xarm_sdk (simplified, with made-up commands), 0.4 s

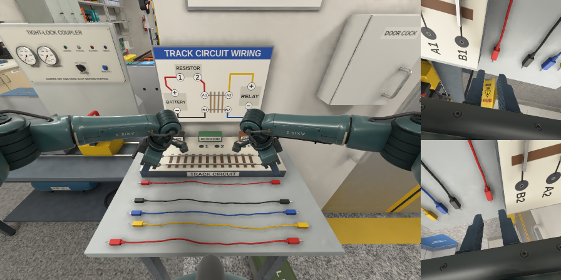R 505 -221 907, 1 -49 -87, 100 0 1, 26. L 505 224 905, 1 51 -86, -100 -1 -2, 22. Base. Head 0 37. Camera 117 0 1318, 80 0 -60, 0 -100 0
right.set_servo_cartesian([504.8, -221.3, 906.7, 179.6, 29.6, 89.8])
right.set_gripper_position(203)
left.set_servo_cartesian([504.7, 224.3, 905.2, -178.6, 30.4, -88.4])
left.set_gripper_position(168)
base.move(0.0, 0.0, 0.0)
head.move(0.0, 36.9)

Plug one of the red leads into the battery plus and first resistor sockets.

right.set_servo_cartesian([504.7, -223.6, 893.4, 180.3, 33.0, 90.1])
left.set_servo_cartesian([506.4, 227.0, 892.8, -179.6, 33.8, -89.8])
